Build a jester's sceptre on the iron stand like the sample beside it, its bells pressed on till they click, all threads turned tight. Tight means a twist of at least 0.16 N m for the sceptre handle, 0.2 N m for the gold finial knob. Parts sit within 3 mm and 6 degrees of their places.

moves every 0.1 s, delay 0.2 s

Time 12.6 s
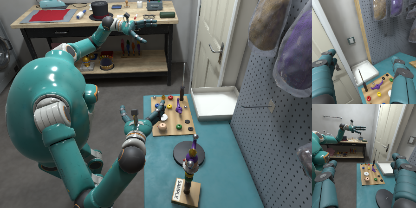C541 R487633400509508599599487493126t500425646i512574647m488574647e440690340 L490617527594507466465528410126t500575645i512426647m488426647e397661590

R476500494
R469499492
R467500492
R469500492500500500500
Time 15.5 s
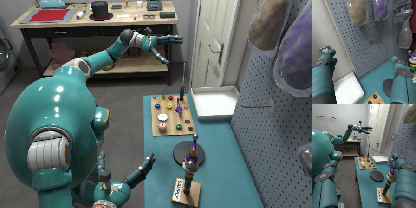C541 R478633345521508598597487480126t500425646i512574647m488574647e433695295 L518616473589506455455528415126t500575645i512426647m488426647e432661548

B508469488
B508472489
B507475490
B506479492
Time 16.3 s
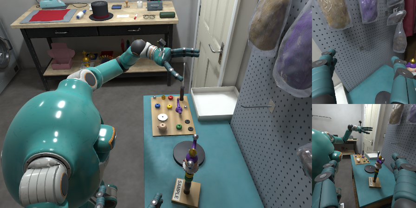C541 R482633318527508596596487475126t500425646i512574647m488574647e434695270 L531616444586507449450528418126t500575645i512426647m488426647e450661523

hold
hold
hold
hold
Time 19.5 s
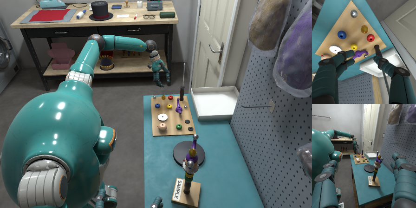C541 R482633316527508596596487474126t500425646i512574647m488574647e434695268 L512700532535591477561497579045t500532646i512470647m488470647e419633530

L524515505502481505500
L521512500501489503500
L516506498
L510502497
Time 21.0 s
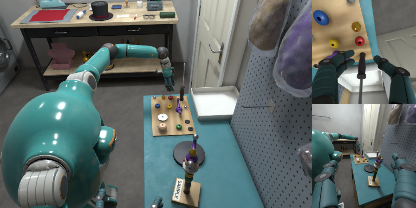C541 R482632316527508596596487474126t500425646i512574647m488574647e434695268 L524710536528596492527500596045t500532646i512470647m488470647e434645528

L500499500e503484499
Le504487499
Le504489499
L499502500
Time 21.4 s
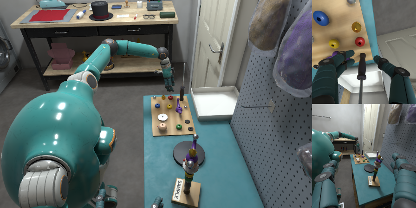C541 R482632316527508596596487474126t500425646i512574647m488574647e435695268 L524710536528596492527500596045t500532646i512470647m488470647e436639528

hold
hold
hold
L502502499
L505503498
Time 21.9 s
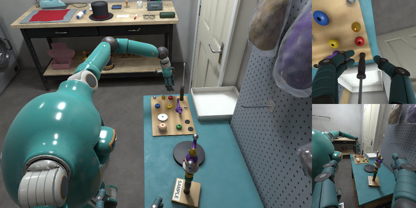C541 R482633316527508596596487474126t500425646i512574647m488574647e434695268 L524710536528596492527500596045t500532646i512470647m488470647e436636528

L513506495e513508498
L520509493e519512496
L524509492
L524506493t500496500i500505500m500505500
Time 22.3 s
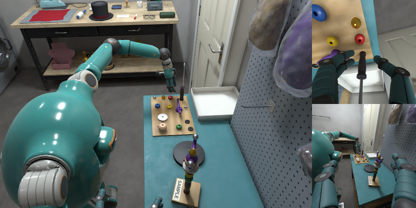C541 R482633316527508596596487474126t500425646i512574647m488574647e435695268 L528712535528596492527500596045t500532646i512470647m488470647e439638527

L520506494t500488500i500512500m500512500
L516503496t500488500i500512500m500512500
L511501498t500488500i500512500m500512500
L506501498t500497499i500503499m500503499
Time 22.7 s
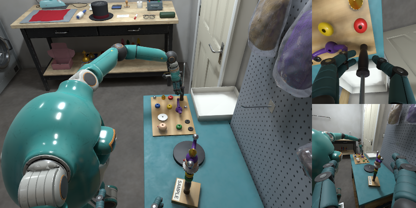C541 R482633316527508596596487474126t500425646i512574647m488574647e434695268 L537715532528596492527500596032t500525646i512476647m488476647e448644525

L502500499t500497500i500503500m500503500
Lt500497499i500502499m500503499
Lt500492498i500506499m500506499
Lt500489496i500508497m500509497
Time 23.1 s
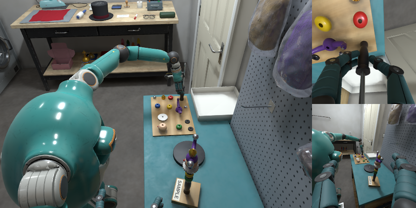C541 R482633316527508596596487474126t500425646i512574647m488574647e434695268 L539715531528596492527500596019t500519646i512483647m488482647e451645524

Lt500489496i500508497m500509497
Lt500489496i500508497m500509497
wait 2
Lt500495498i500504499m500505498
Lt500501500i500501500m500501500
Lt500502500i500498500m500498500
Lt500502500i500497500m500497500
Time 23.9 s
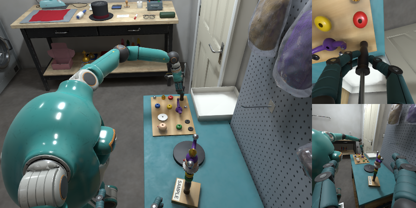C541 R482633316527508596596487474126t500425646i512574647m488574647e434695268 L539715531528596492527500596017t500517645i512484646m488483647e450645524

Lt500503500i500496500m500496500
Lt500508500i500491500m500492500
Lt500511500i500488500m500489500
hold
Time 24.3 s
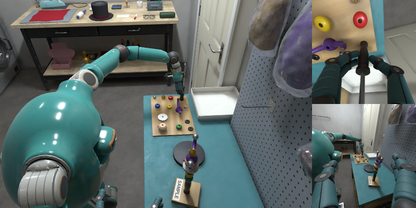C541 R482633316527508596596487474126t500425646i512574647m488574647e434695268 L539715531528596492527500596022t500520645i512482646m488480647e450645524

hold
hold
hold
hold
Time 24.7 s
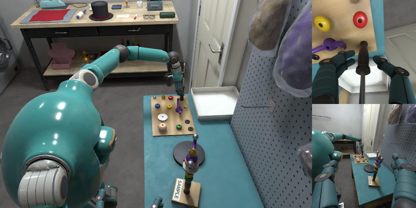C541 R482633316527508596596487474126t500425646i512574647m488574647e434695268 L539715531528596492527500596043t500531646i512470646m488470647e450645524

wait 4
L499500500
L497499501
L491496503
L483493504
L476490506
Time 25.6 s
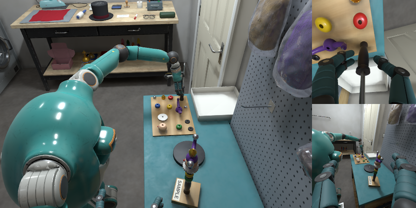C541 R482633316527508596596487474126t500425646i512574647m488574647e434695268 L538715531528596492527500596045t500531645i512470646m488469647e450645524

L473489507
L475490507
L481492505
L488495503
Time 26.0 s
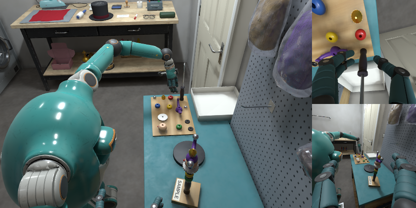C541 R482633316527508596596487474126t500425646i512574647m488574647e434695268 L528711534528596492527500596045t500531645i512470646m488469647e441639527

L495498501
hold
L500500501
hold
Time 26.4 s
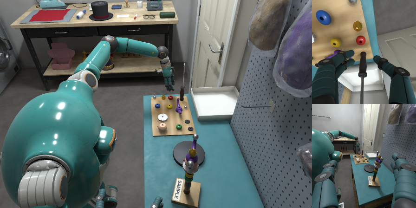C541 R482633316527508596596487474126t500425646i512574647m488574647e434695268 L524709535528596492527500596045t500531645i512470646m488469647e436634528

hold
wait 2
L503502499
L507504497
L515509495
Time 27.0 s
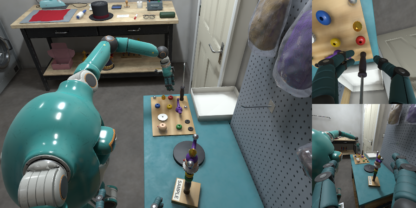C541 R482633316527508596596487474126t500425646i512574647m488574647e434695268 L524709536528596492527500596045t500531645i512470646m488469647e436634528

L521512494
L525511494
L524508494t500496500i500504500m500505500
L519506495t500488500i500512500m500513500
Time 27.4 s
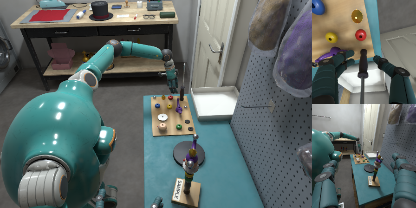C541 R482633316527508596596487474126t500425646i512574647m488574647e434695268 L531713533528596492527500596045t500531645i512470646m488469647e441640527

L514503496t500488500
L509501497t500488500i500512500m500512500
L504501499t500495500i500505500m500506500
L502501500t500499500i500505500m500504500
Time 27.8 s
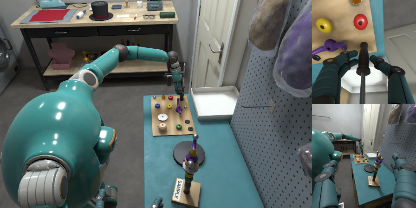C541 R482633316527508596596487474126t500425646i512574647m488574647e434695268 L539715531528596492527500596024t500521646i512479646m488480647e449645524

Lt500497498i500501499m500504498
Lt500492497i500504498m500507497
Lt500488495i500506497m500509496
Lt500489496i500506498m500508497
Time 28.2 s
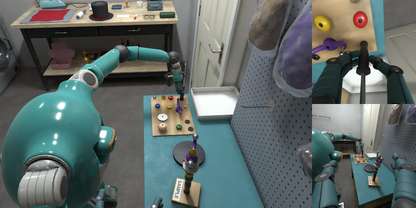C541 R482633316527508596596487474126t500425646i512574647m488574647e434695268 L539715531528596492527500596019t500519645i512483646m488483647e451646524

Lm500509497
hold
hold
L500498500t500484494i500510497m500513495
L500496500t500480491i500513495m500517493
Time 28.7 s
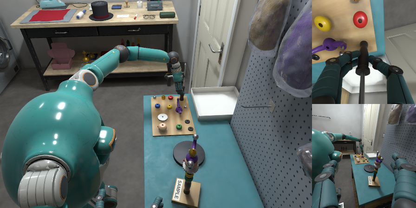C541 R482633316527508596596487474126t500425646i512574647m488574647e434695268 L539715531528596492527500596017t500517645i512484646m488483647e451646524

L500491500i500513495
L500486500t500480491i500514495m500518493
L500483500
L500482500
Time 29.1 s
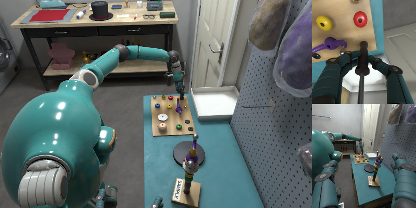C541 R482633316527508596596487474126t500425646i512574647m488574647e434695268 L539713531528596492527500596015t500516645i512484646m488483647e450645524

L500485500
L500489500
hold
L500498500
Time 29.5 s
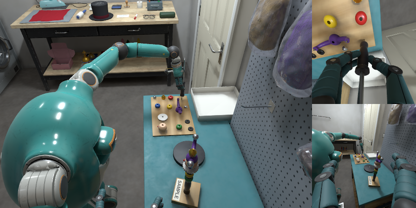C541 R482633316527508596596487474126t500425646i512574647m488574647e434695268 L539706531528596492527500596015t500516645i512485646m488483647e450642524

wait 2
L500497500
L500494500
L500486499
L500480497
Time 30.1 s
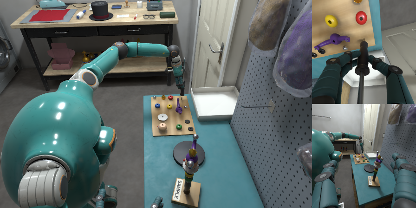C541 R482633316527508596596487474126t500425646i512574647m488574647e434695268 L539705531528596492527500596015t500516645i512485646m488483647e450641524

L500478490
L500482481
L501488470
L501494461500499501500
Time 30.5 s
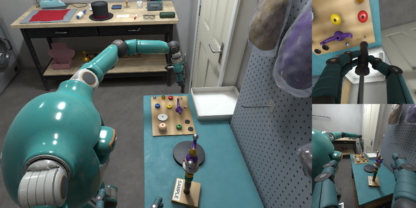C541 R482633316527508596596487474126t500425646i512574647m488574647e434695268 L539698529528596492527500596015t500516645i512485646m488483647e449638524

L501498453
L501500449
L500500447
L500500447499501500500
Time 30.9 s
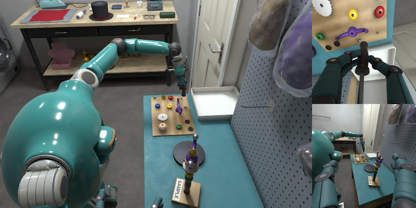C541 R482633316527508596596487474126t500425646i512574647m488574647e434695268 L540694513527596493526500597015t500516645i512485646m488483647e449636524

L501500448
L501500447499500501500
L501500447
L501500447e524505487
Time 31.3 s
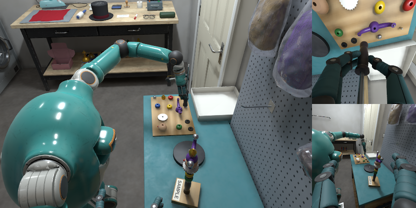C541 R482633316527508596596487474126t500425646i512574647m488574647e434695268 L539694490527596492527500596015t500516645i512485646m488483647e454638522

L501500447
L501499447
L500500447
L501499447
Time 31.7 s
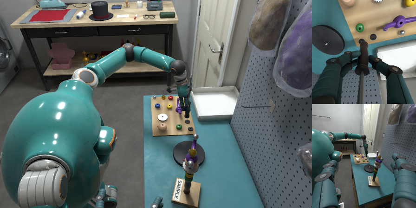C541 R482633316527508596596487474126t500425646i512574647m488574647e434695268 L539694467527596492526501596015t500516645i512485646m488483647e464641517

L501500448
L501500449499500501500
L501500454
L500500460
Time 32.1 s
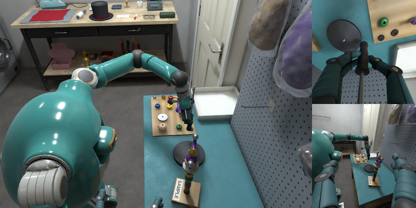C541 R482633316527508596596487474126t500425646i512574647m488574647e434695268 L539694444527596492526501596015t500516645i512485646m488483647e477645506

L500501469
L500502479
L500506489
L500508496
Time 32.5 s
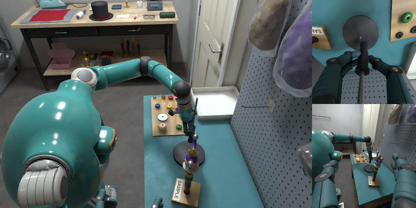C541 R482633316527508596596487474126t500425646i512574647m488574647e434695268 L539695426526596491526502596015t500516645i512485646m488483647e486648495

L500507499
L500505500
hold
hold
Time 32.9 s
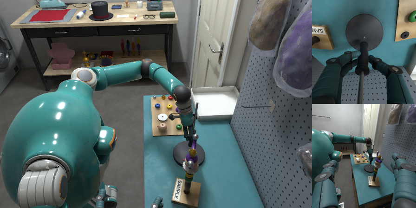C541 R482633316527508596596487474126t500425646i512574647m488574647e434695268 L539697423526596491526502596015t500516645i512485646m488483647e487650493

hold
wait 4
L499503500e500498501
L498507500
L498512500
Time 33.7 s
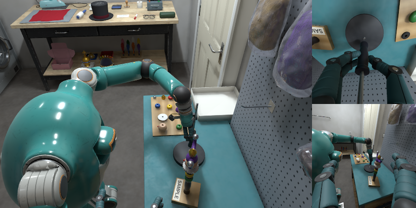C541 R482633316527508596596487474126t500425646i512574647m488574647e434695268 L539698423526596491526502596015t500516645i512485646m488483647e487650493

L499516500
L499515500
L500510500
L500505499
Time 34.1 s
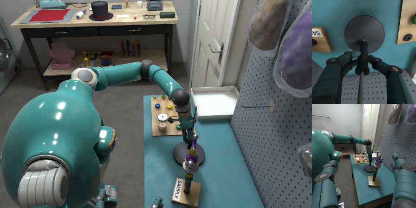C541 R482633316527508596596487474126t500425646i512574647m488574647e434695268 L539703423526596491526502596015t500516645i512485646m488483647e487652494

hold
hold
hold
L500500501
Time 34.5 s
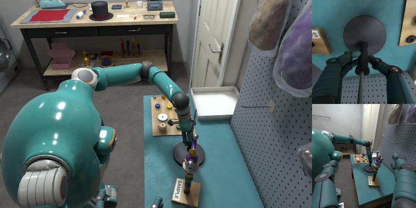C541 R482633316527508596596487474126t500425646i512574647m488574647e434695268 L539706423526596491526502596015t500516645i512485646m488483647e486653493

L500502501
L500505500
L500505500
L500505500
L500505500
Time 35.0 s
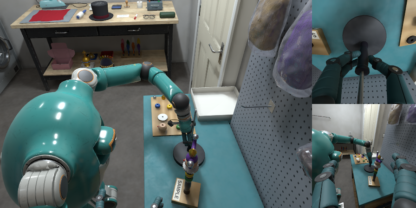C541 R482633316527508596596487474126t500425646i512574647m488574647e434695268 L539707423526596491526502596015t500516645i512485646m488483647e486654493

L500505500
L500505500
L500505500t500481492m500519492
L500500500500500500500
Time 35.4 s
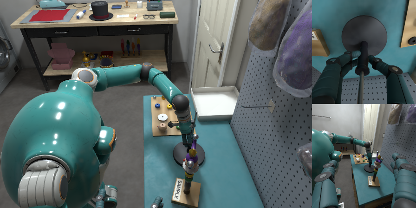C541 R482633316527508596596487474126t500425646i512574647m488574647e434695268 L539709423526596491526502596015t500516645i512484646m488483647e486655493

hold
L501500500
hold
hold
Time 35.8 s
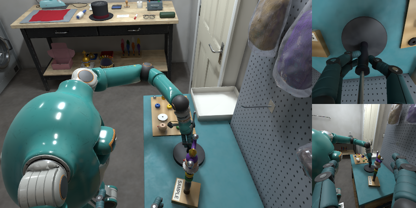C541 R482633316527508596596487474126t500425646i512574647m488574647e434695268 L538710423525596491526502596015t500516645i512485646m488484646e486655493

hold
L501500500500509499500
L502500500500520499500t500484493i500511496m500516493
L503500501500534500500t500485494i500510496m500514494
L503500501500546500500t500487495i500508497m500513495e498491506
L504500500500551500500t500488495
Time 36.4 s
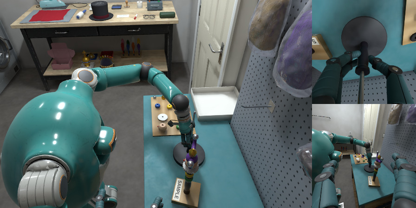C541 R482633316527508596596487474126t500425646i512574647m488574647e434695268 L539710423524596488539502592015t500517645i512485646m488484646e485655495

L504500500499552500500t500488496
L504500499499552500500i500508497
L504500498500552500500t500489496m500513495
L504500498500553500500
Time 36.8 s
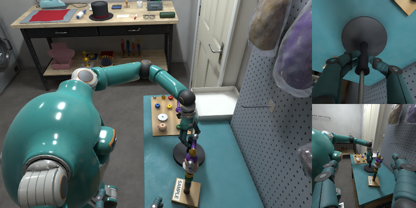C541 R482633316527508596596487474126t500425646i512574647m488574647e434695268 L539710424510596475590502543016t500517645i512484646m488483646e485653496

L503500497500555500500
L502500496500557500500
L502500496499558500500e517492468
L501500496499558500500e516491468
